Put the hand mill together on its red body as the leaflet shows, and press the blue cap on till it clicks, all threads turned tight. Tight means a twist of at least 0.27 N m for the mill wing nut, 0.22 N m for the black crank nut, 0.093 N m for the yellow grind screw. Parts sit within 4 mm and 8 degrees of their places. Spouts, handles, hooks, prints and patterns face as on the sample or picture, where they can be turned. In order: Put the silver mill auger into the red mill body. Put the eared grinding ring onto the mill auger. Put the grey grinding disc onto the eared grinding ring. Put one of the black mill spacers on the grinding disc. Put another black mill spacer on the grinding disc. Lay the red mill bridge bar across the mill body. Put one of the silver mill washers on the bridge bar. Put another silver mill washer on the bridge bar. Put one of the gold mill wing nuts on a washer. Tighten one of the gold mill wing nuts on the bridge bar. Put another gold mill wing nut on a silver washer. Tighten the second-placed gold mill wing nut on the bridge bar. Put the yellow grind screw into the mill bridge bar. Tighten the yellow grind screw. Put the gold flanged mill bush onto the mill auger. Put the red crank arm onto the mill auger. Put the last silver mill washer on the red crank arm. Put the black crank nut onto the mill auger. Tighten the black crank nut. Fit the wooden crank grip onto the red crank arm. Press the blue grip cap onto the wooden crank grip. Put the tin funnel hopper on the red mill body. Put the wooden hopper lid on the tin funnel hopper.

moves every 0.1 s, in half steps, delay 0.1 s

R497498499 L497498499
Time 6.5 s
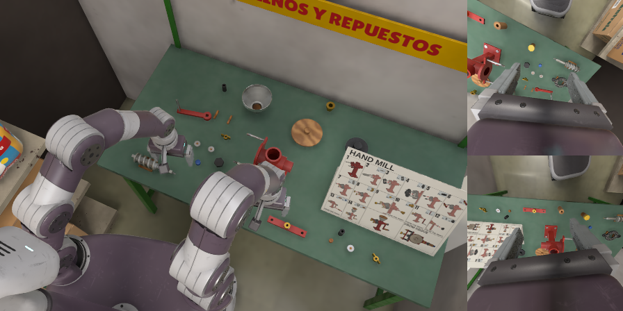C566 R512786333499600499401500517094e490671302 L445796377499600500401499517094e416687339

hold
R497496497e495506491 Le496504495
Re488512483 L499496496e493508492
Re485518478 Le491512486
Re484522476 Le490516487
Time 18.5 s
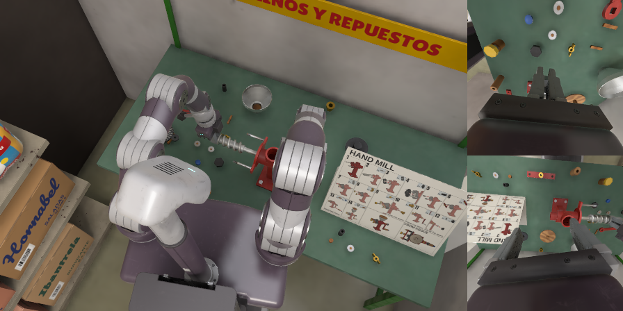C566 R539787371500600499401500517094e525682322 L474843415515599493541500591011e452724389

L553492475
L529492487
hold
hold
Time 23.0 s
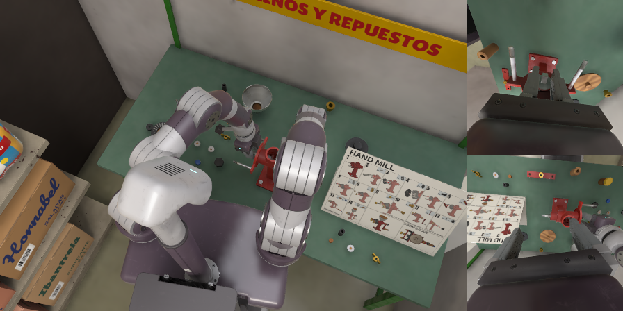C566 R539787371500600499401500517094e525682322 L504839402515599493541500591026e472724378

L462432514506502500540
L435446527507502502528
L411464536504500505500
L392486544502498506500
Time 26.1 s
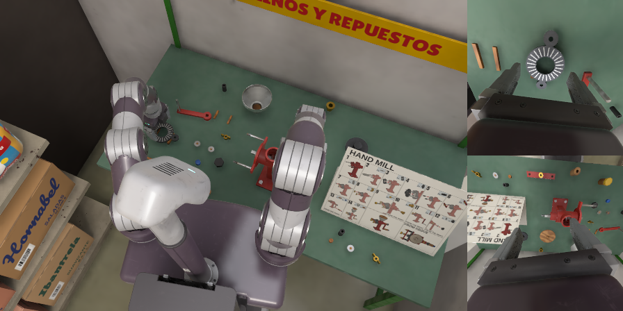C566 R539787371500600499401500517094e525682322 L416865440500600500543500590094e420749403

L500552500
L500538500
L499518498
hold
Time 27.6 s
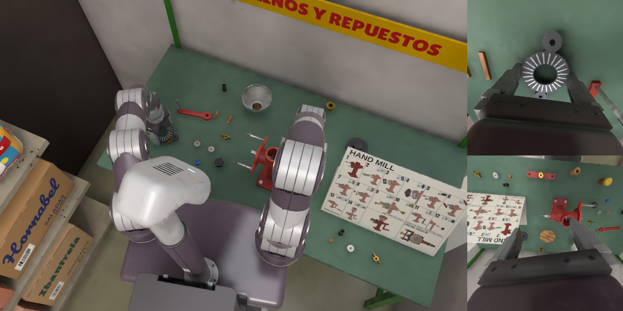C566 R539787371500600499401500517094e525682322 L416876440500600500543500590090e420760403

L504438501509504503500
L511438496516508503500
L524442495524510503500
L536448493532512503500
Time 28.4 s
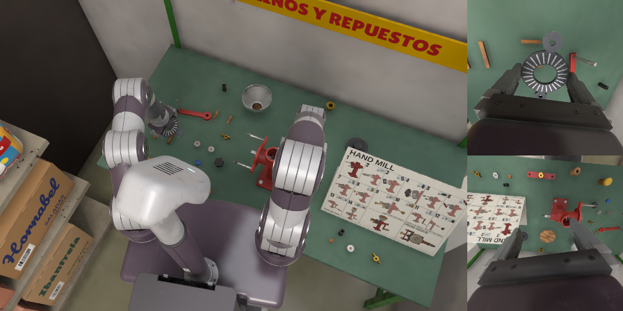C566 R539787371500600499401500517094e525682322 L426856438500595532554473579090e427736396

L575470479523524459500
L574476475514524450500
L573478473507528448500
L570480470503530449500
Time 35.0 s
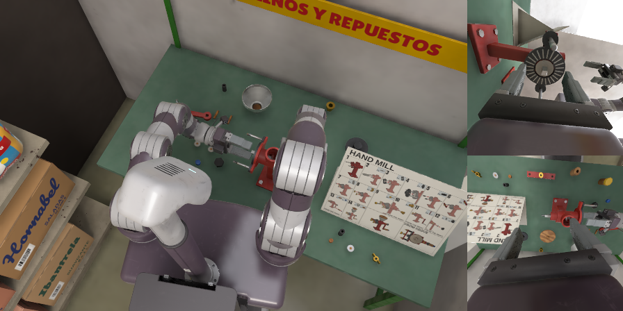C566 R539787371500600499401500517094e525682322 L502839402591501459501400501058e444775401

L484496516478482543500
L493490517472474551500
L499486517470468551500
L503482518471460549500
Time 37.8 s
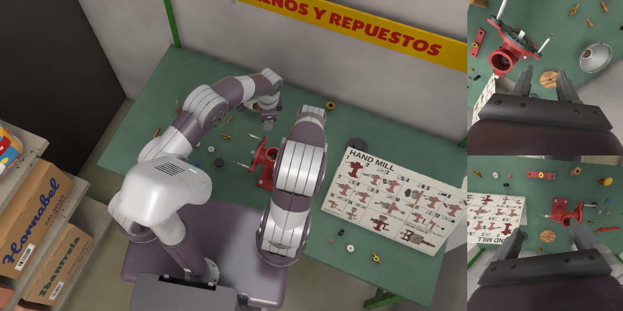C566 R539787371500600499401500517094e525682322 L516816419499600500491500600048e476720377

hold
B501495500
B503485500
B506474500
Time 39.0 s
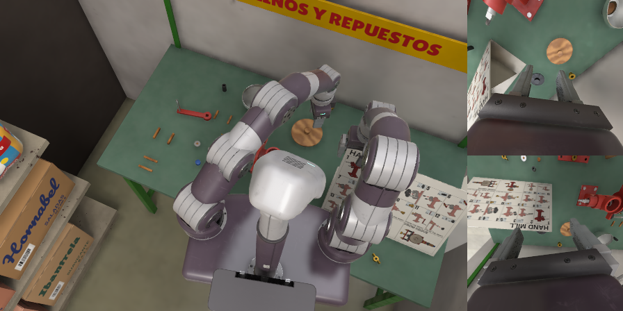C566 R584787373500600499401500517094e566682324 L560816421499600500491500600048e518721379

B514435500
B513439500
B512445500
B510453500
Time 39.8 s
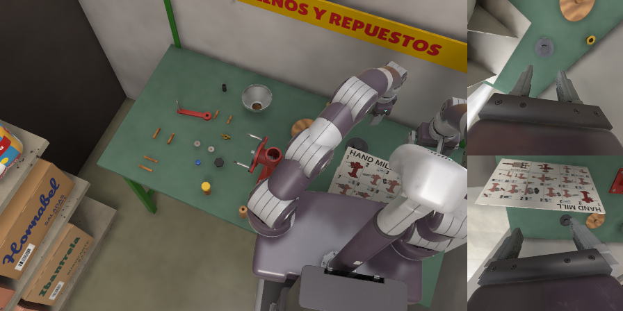C566 R627787374500600499401500517094e611682325 L604816423499600500491500600048e563720380

hold
hold
hold
hold
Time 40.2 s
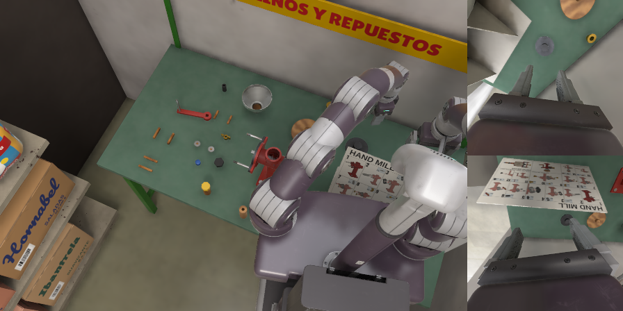C566 R628786375500600499401500517094e614682325 L604816423500600500491500600048e565720381

hold
L499528498
L497562499
L497594499
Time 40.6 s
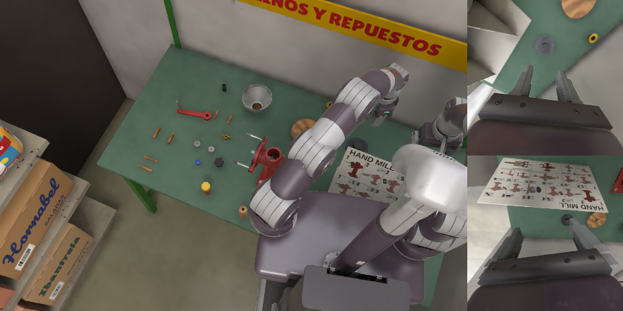C566 R628787374500600499401500517094e614682325 L605820423499600500491500600048e566722381

L497612499
L499622498
L499624498
L499616498
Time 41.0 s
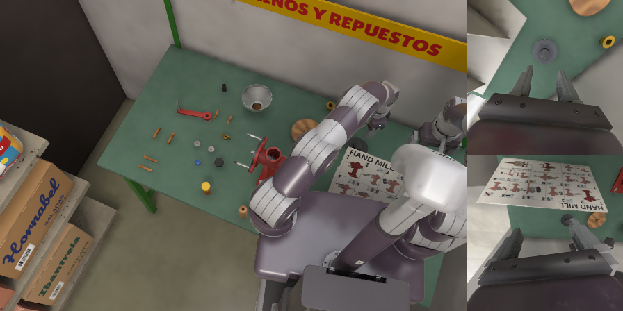C566 R628787375500600499401500517094e614682325 L605844423499600499491500600048e570737385

L499606496
L499582498
L499556498
L499526498
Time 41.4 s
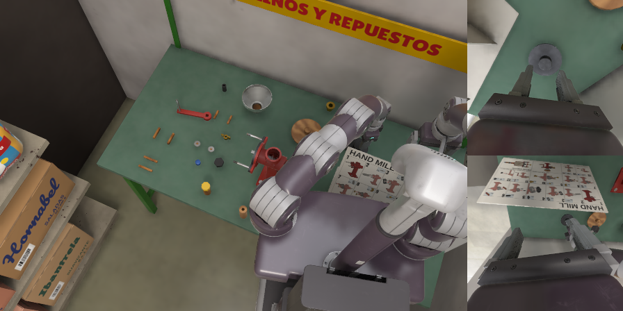C566 R628787375500600499401500517094e614682325 L605864423499600500491500600048e572756387

L497508499
L497500499
hold
L497500499
L495514497
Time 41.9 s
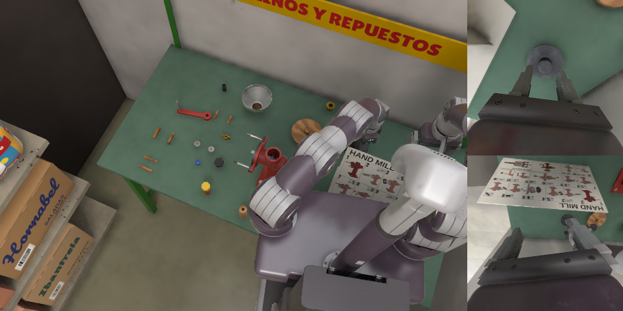C566 R628787375500600499401500517094e614682325 L605866422499600500491500600048e572759387

L493530498
L493536498
L496532499
L497526499
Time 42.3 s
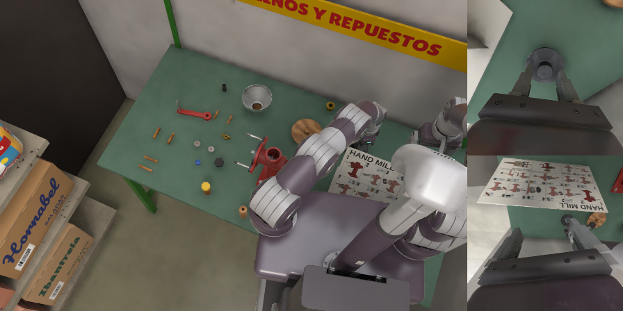C566 R628787375500600499401500517094e614682325 L604872422499600500491500600048e572764388

L497522499
L499512498
L499504498
hold
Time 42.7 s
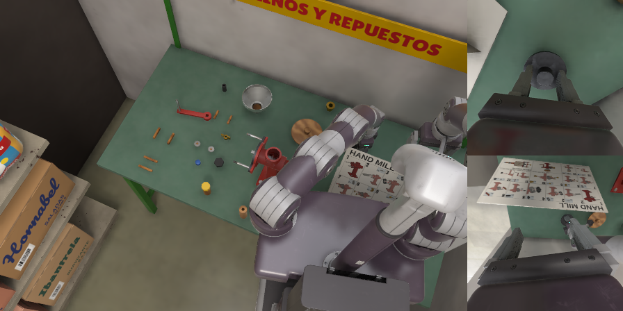C566 R628787375500600499401500517094e614682325 L604877422499600500491500600048e572769387

L497498499500500500460
L497498499500500500460
L497498499500500500469
hold
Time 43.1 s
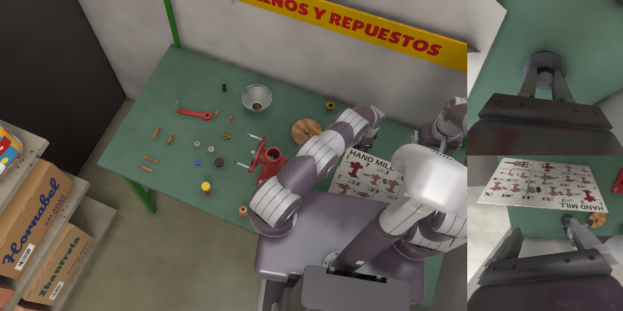C566 R628787375500600499401500517094e614682325 L604877422499600500491500600031e572769387

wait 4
L500466500
L499430498
L497394499502498499500
L491376497503496497500
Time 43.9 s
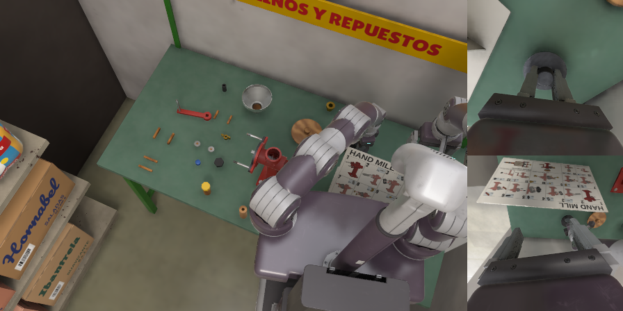C566 R628787375500600499401500517094e614682325 L604870422500600500491500600031e572762388

L491368499508492491500
L489372497513488488500
L487374498517486482500
L486374496522484476500
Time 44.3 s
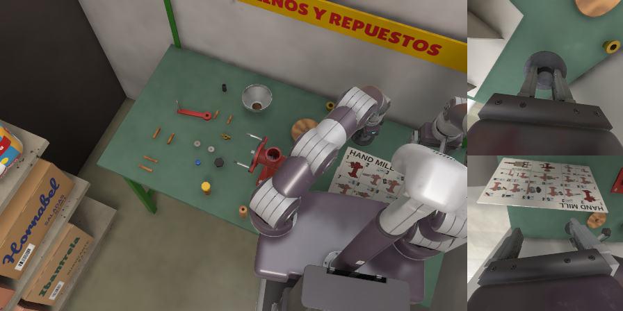C566 R628787375500600499401500517094e614682325 L603845422505600506485494599031e569736385

L484376495527486473500
L484380495529490472500
L484398495528494475500
Re500498500 L486418494524496478500e453450450
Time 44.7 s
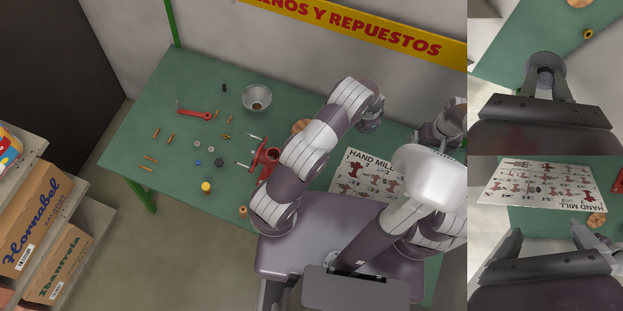C566 R628787375500600499401500517094e614682325 L600821421523594526474480595031e558712375

Re500498500 L489430493523498478500e442480436
L489428491521496474500
Re500498500 L484420484518494463500e438472442
L483416478510490453500e443460457
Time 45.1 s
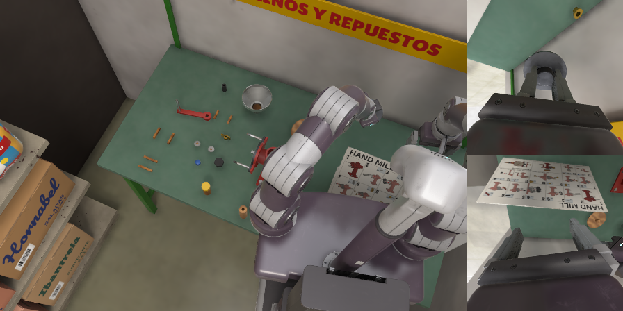C566 R628787375500600499401500517094e614682326 L598805420537583541467470590031e547704363

Re500500500 L483426472495492449500
L483436472481494452500
L484448467469498453500
L482452464460502458500
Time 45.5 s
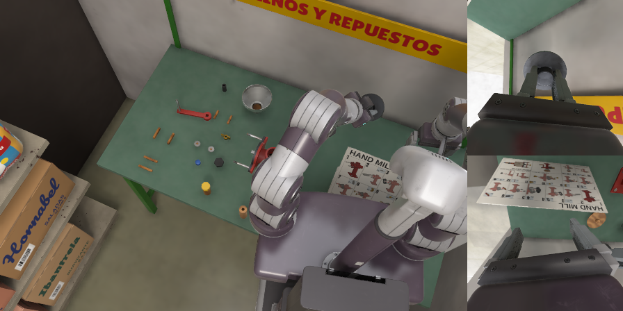C566 R628787374500600499401500517094e614682326 L594790415561567543454486587031e536696357

L477462455451506463500
L471472448445510471500
L468484443441516479500
L466496439439520486500
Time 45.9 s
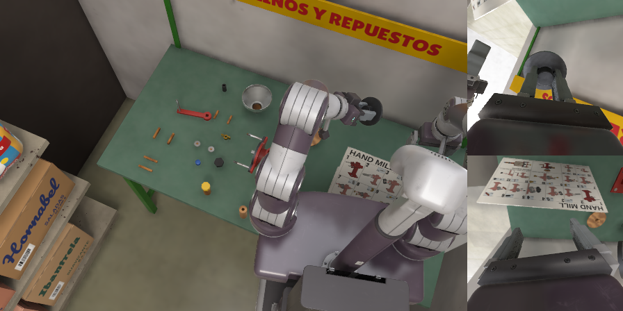C566 R628787375500600499401500517094e614682326 L590782406578559519458528586031e529690359

L464506440437522492500
L465514442438522496500
L468522443438520496500
L468524445435516493500
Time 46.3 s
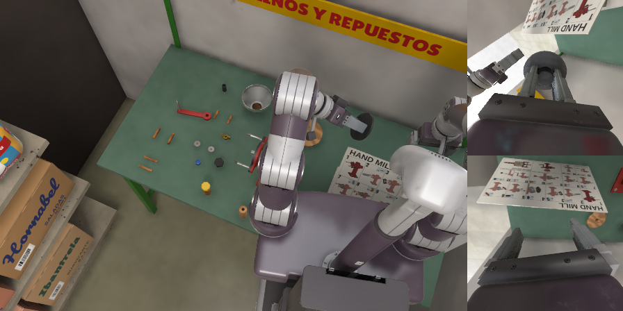C566 R628787375500600499401500517094e614682326 L583782393582554481472566570031e526693368

L469526449433510487500
L473526454432502484500
L475528460432494484500
L475530460435488487500
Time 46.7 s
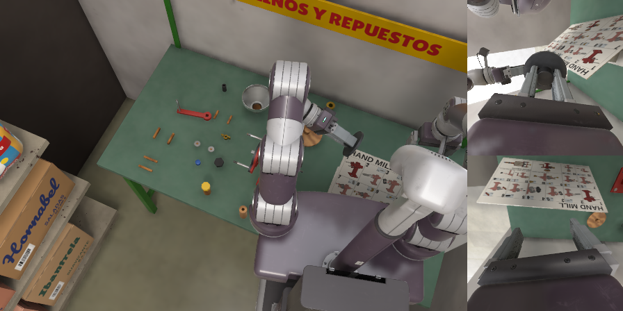C566 R628787375500600499401500517094e614682326 L576788383582532453482593532031e525705385

L472538458441484491500
L473540460451482497500
L477536467462484499500
L485524478475490500500
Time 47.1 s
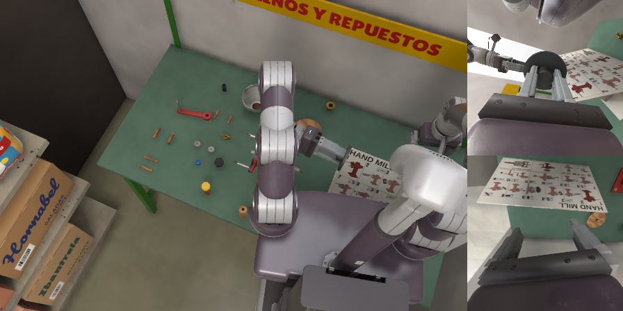C566 R628787375500600499401500517094e614682326 L571795375589506455488599488031e519724397

hold
L499502496
L501498497500500500500
hold
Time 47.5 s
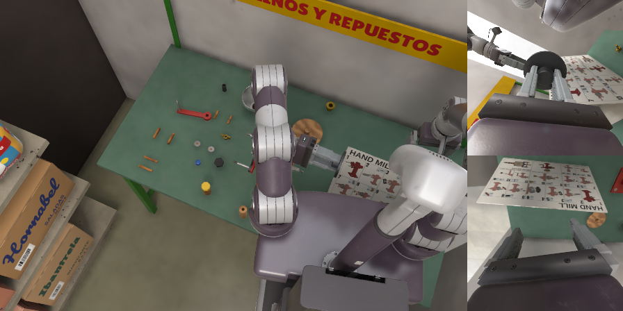C566 R628787375500600499401500517094e614682326 L569799372591501458488596476031e515730400

B501502500
B502509500
R497498499 B505519500
B508530500
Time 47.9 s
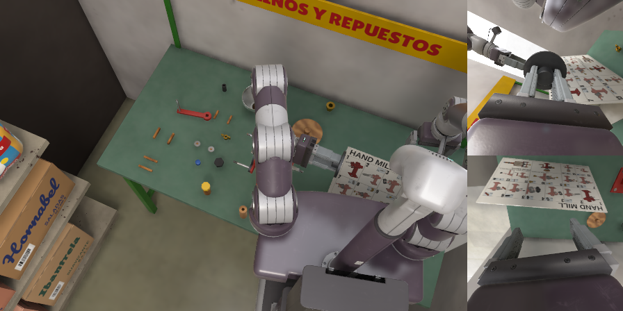C566 R628787375500600500401500517094e613682326 L568798372591501458488596476031e514730400

B511539499
B512548499
B514555499
B516561500
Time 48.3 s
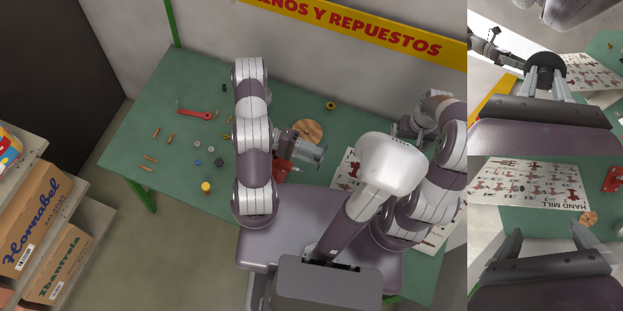C566 R612787382500600499401500517094e598682333 L553798379591501458488596476031e499730407

B517565499
B518567499
B518567499
B517565500
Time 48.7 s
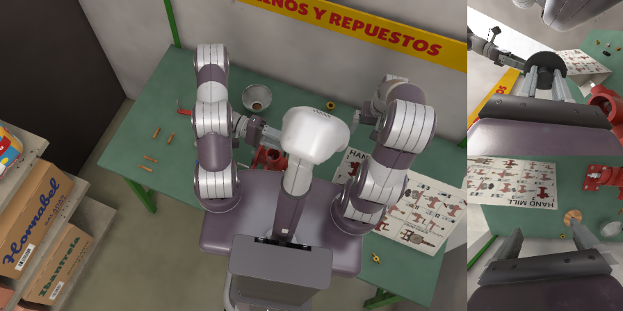C566 R587787393500600499402500517094e573682344 L528798391591501458488596476031e475730419

B516562499
B515557499
B514551499
B511543500
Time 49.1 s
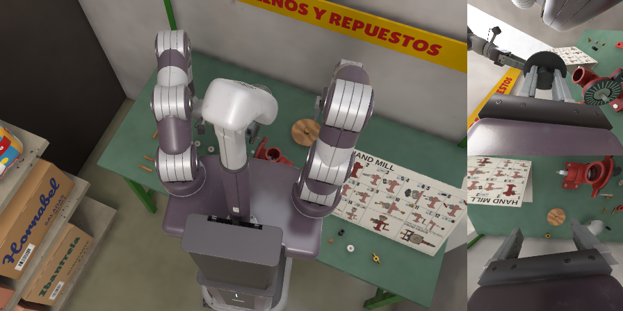C566 R562786404500600499402500517094e548682355 L503798402591501458488596476031e450730430

B509534500
B506524500
B503513500
hold
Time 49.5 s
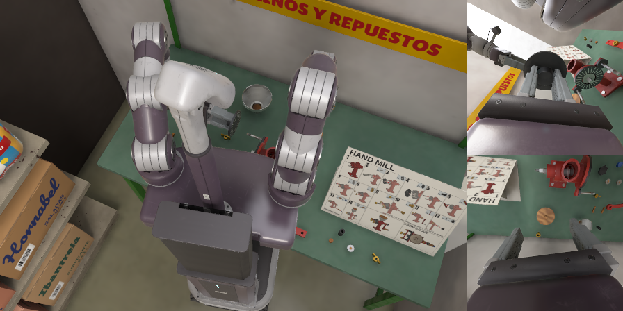C566 R548786411500600499402501518094e534682362 L489799409591500458488596476031e437730437

hold
hold
hold
hold
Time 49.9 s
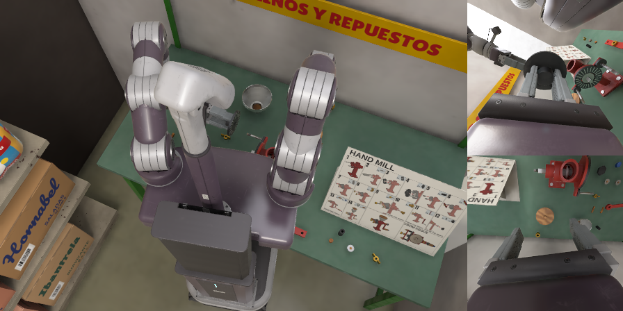C566 R548787411500600499402500518094e533682362 L489798409591501458488596476031e435730437

hold
hold
hold
hold
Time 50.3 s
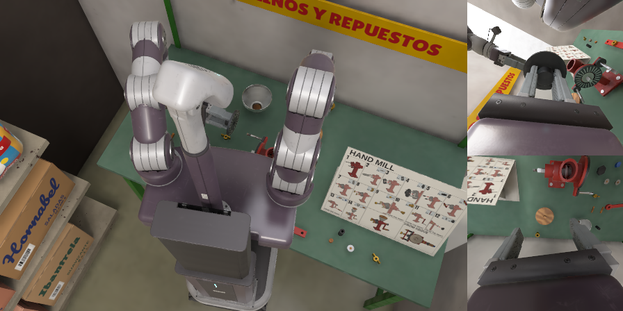C566 R547787411500600499402500517094e533682362 L488799409591501458488596476031e435730437

hold
L502522506502502499500
L502550514504504499500
L495572518504500499500
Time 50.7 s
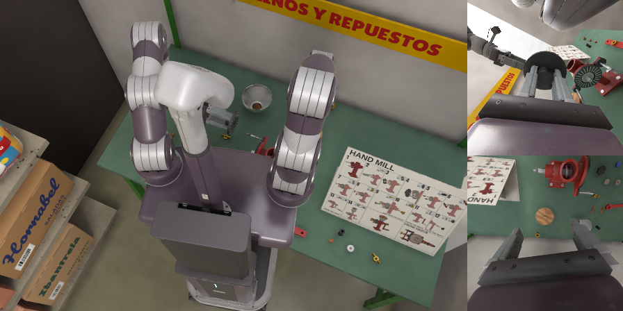C566 R548787411500600499402500518094e533682362 L489800409590501457488597477031e436731438

L485584519500492500500
L474596512496486501500
L471602501494484500500
L481598487
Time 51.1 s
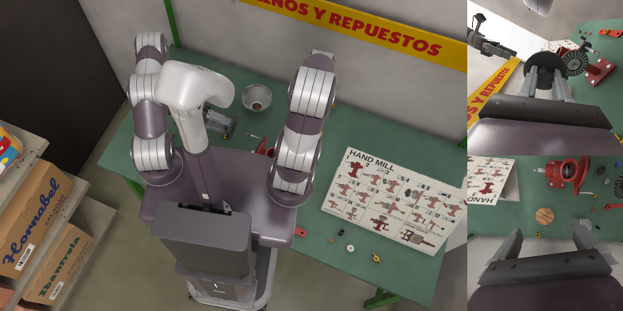C566 R548787411500600499402500517094e533682362 L486818414592500460490597476031e432750443

L499588477498500501500
L514564477501508502500
L521540479503512501500
L515518487
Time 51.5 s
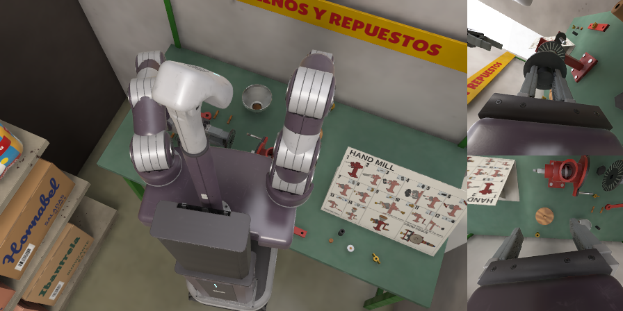C566 R547786411500600499402500518094e533682362 L485836410592499462491596474031e430769442

hold
hold
hold
L519496488489500505500
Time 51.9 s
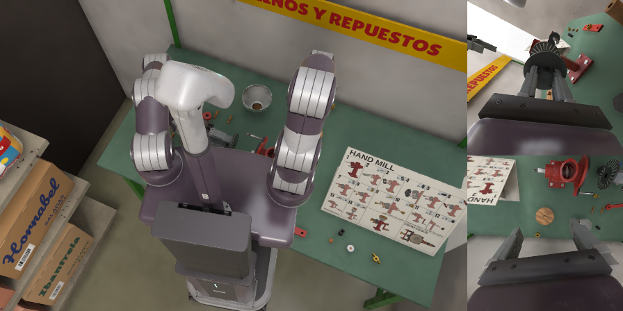C566 R548787411500600499402500517094e533682362 L487839409591500459489596476031e433771442

L540496481476500512500
L551496476469502514500
L549496476468500512500
L542496479474500510500
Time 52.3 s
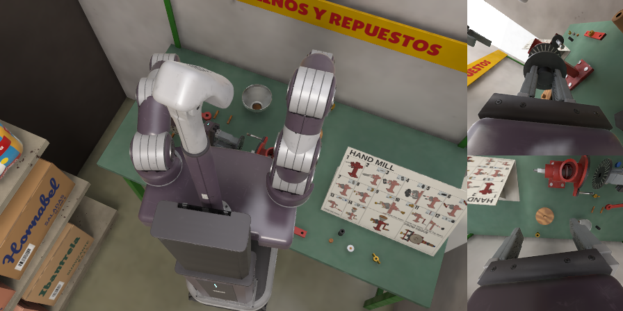C566 R548787411500600499402500518094e533682362 L493838406591500458482591463031e441771442

L533496484480500508500
L518496490487500504500
hold
hold
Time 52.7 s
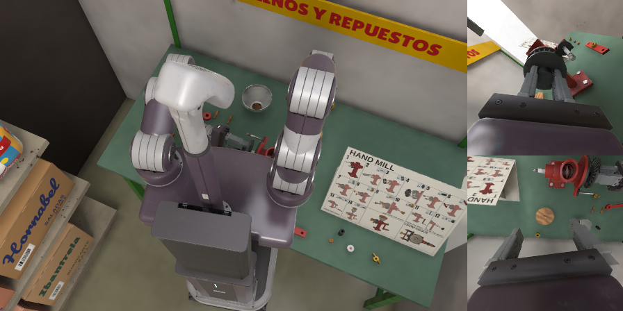C566 R548787411500600499402500517094e533682362 L500838403591500458476583449031e449771441

hold
hold
L505498496
L509498495
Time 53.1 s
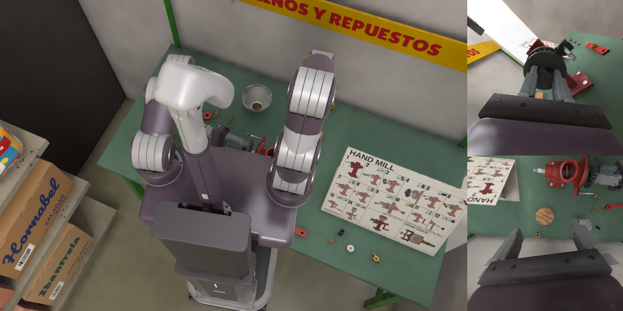C566 R548787411500600499402500518094e533682362 L500838403591500458477583449031e449772441

L509498495500500500500
L509498495
L508498493
L508498493
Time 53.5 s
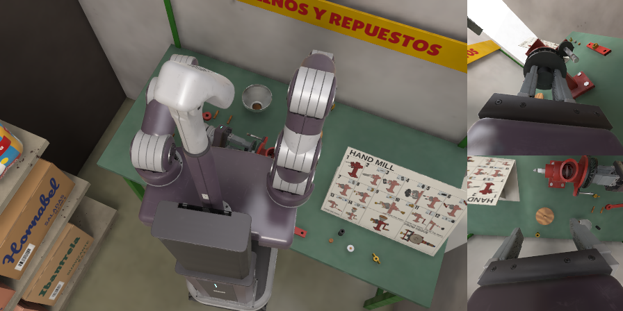C566 R548787411500600499402500518094e533682362 L503838402591500458476583449031e452772441

L508496493
L509496495
L511498495
L509498495
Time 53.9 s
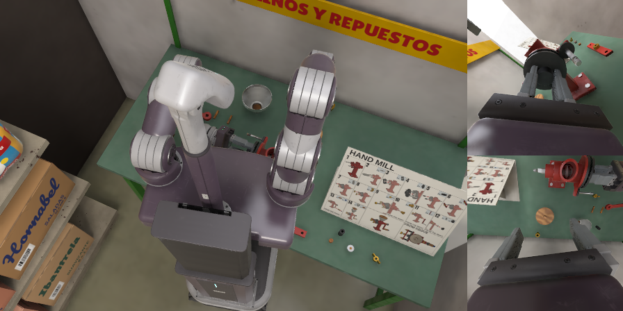C566 R548787411500600499402500518094e533682362 L504838401591500458476583449031e454772440

L505498494
L501498496500500500517
hold
hold
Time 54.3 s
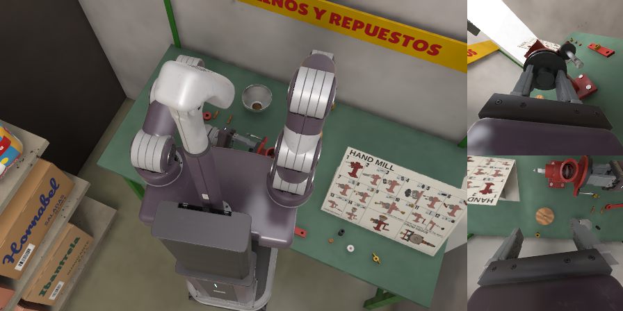C566 R548787411500600499402500518094e533682362 L506838400591500458476583449048e456772440

hold
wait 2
L472500511
L446500523501498502486
L437502534502494514500
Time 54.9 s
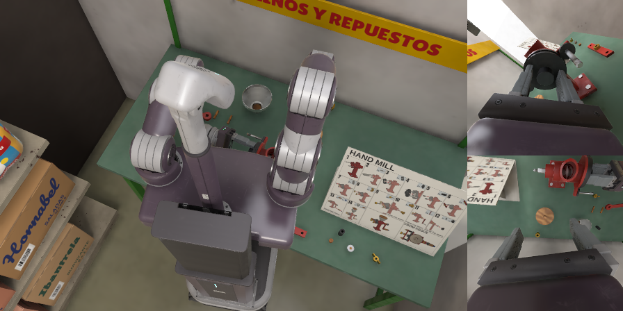C566 R548787411500600499402500517094e533682362 L504838401591500458476583449048e454772440

L441504539504488526500
L450506549508484539500
L458508559514482550500
L466508567519480553500
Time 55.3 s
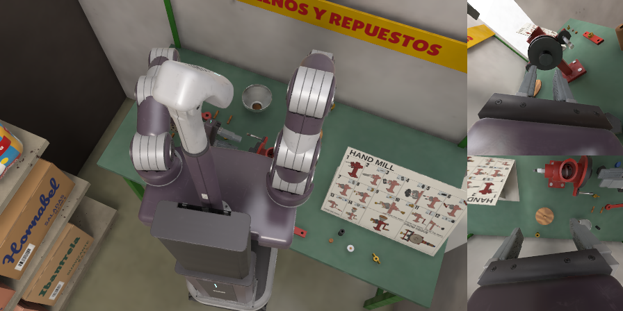C566 R548787411500600499402500518094e533682362 L492840410592517466467580449034e438763443

L472508572520478550500
L475508573521476548500
L476508577525476547500
L476508579529478547500
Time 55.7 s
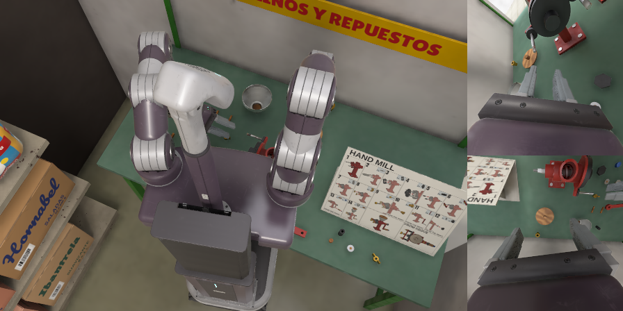C566 R548787411500600499402500518094e533682362 L486842425584553485447571453034e437743441

L479508580531480547500
L482506583532482549500
L483506587532486549500
L483506587533488551500
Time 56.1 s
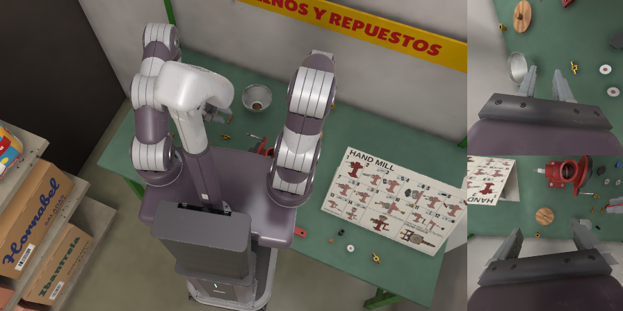C566 R548787411500600499402500518094e533682362 L481844443561578511431560459034e445730435

L481508588531488551500
L484508583522490550500
L487508579512490545500
L493512578496490535500
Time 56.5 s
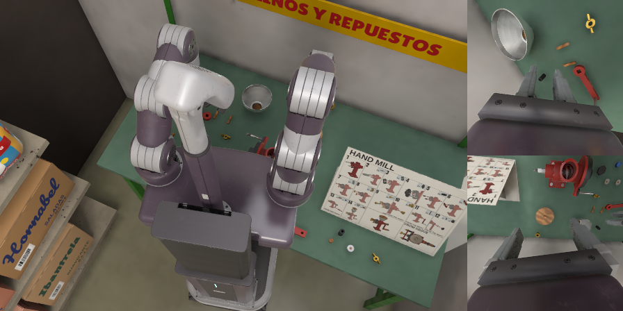C566 R548787411500600499402500517094e533682362 L478846461530590531416540463034e456726430

L495516577484490524500
L497514564482492516500
Re500502500 L495512545484496509500e509520541
L498510534487498504500e501524531
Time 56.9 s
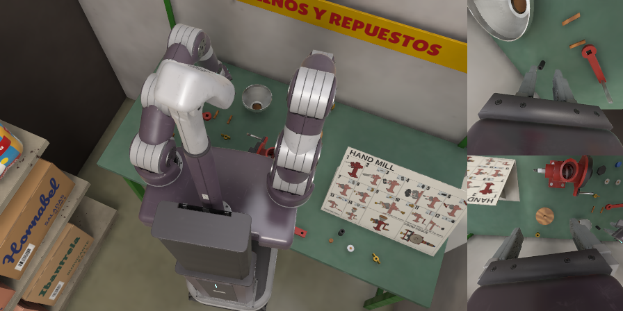C566 R548787411500600499402500518094e533682362 L477849476509596526413520455034e462730434

L497512530489496504500e498530521
L496520535485492505500e498546521
L499528542481490506500
L500536540481488506500
